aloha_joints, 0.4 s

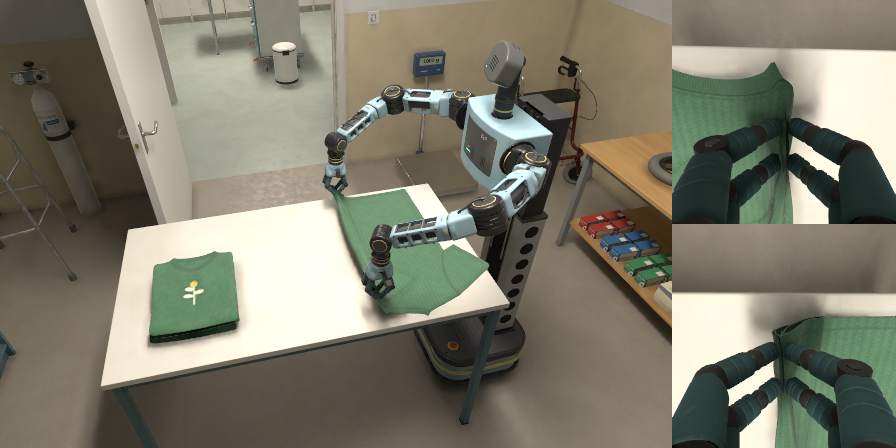R joints 85 48 -104 75 91 -69 -152, 555 -314 83, 4 1 -100, -100 1 -4, 1, tips 18 -10 129, 19 7 128, -19 8 129, -19 -9 129. L joints 93 40 -118 73 -81 64 30, 563 278 82, 4 1 -100, 100 -1 4, 2, tips 18 10 129, 19 -8 128, -19 -9 129, -19 9 129. Torso joints 736. Base. Camera 924 1275 1215, -18 -76 -63, -97 24 -2
[1.623, 0.702, -2.058, 1.279, -1.420, 1.117, 0.529, 0.02, 0.018, 0.010, 0.129, 0.019, -0.008, 0.128, -0.019, -0.009, 0.129, -0.019, 0.009, 0.129, 1.480, 0.835, -1.817, 1.302, 1.580, -1.212, -2.657, 0.01, 0.018, -0.010, 0.129, 0.019, 0.007, 0.128, -0.019, 0.008, 0.129, -0.019, -0.009, 0.129, 0.736, 0.000, 0.000, 0.000]

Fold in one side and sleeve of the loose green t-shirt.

[1.614, 0.688, -2.054, 1.254, -1.414, 1.117, 0.518, 0.00, 0.018, -0.010, 0.119, 0.019, 0.020, 0.110, -0.019, 0.020, 0.110, -0.019, -0.021, 0.110, 1.474, 0.822, -1.815, 1.277, 1.584, -1.211, -2.668, 0.00, 0.018, 0.009, 0.118, 0.019, -0.020, 0.110, -0.019, -0.021, 0.109, -0.019, 0.021, 0.109, 0.736, 0.000, 0.000, 0.000]
